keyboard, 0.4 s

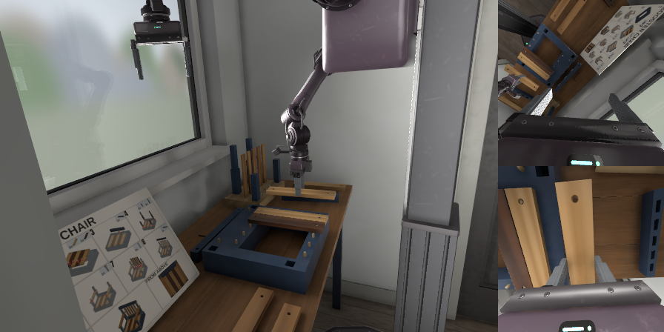R 163 413 1031, 0 100 0, 37 0 93, 50. L -218 -29 801, 0 100 0, -97 0 -23, 110. Base. Camera 546, -2 29 96, 100 7 0

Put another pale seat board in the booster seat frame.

R> a34 r26 s70 e1 x10
